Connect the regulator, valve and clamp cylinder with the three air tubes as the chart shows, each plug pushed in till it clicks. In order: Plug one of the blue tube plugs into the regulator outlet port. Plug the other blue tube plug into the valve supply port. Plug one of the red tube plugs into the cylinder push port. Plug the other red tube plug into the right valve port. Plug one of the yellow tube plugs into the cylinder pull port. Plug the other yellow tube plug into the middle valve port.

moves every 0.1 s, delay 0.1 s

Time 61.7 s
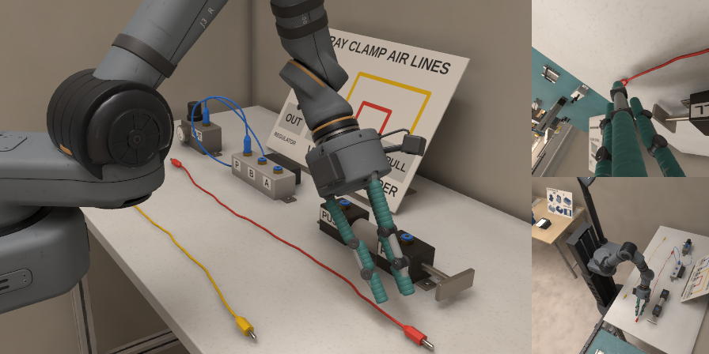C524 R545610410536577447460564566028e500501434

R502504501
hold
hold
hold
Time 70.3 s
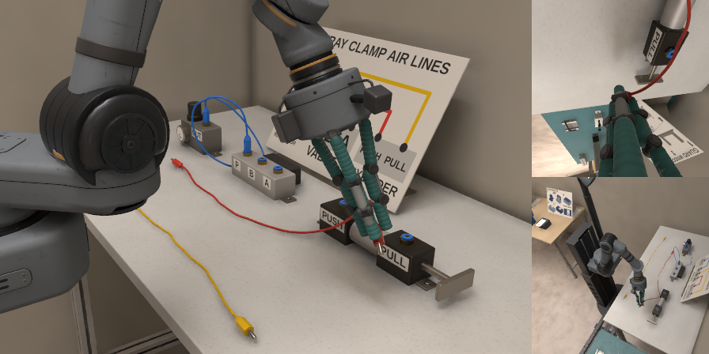C524 R537592423538590481522512597016e479484411

R488495526514511495500
R489496526514511495500
R490496526514512495500
R491497527514512495500e495500496
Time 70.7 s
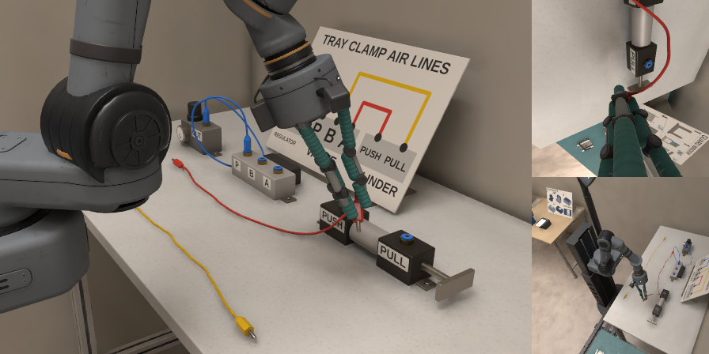C524 R531590434543590492539489592016e472482409

R491498527514512495500e497502496
R491499526514512495500e497502501
R493500528514512495500e498502506
R495501530514512495500
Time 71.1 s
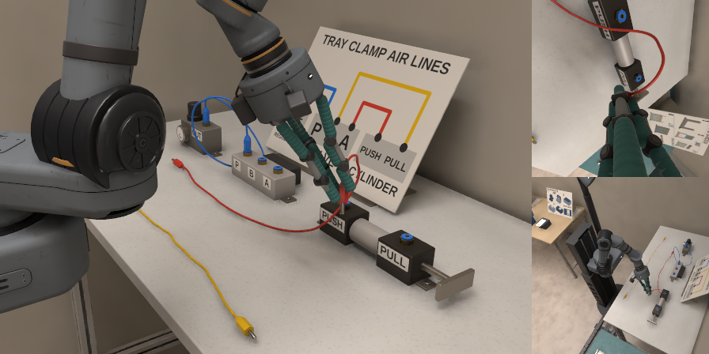C524 R527589448550586503554465576016e470483410

R496501529514512495500
R498502529514512495500
R501503529514512495500
R503504529514512494500
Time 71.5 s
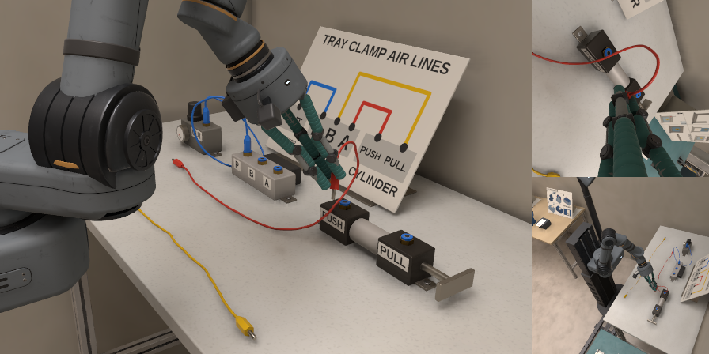C524 R526590459557582510563449559016e470484415

R507506527514512494500
R509509523515512494500
R510511517515512494500
R509511512514511494500
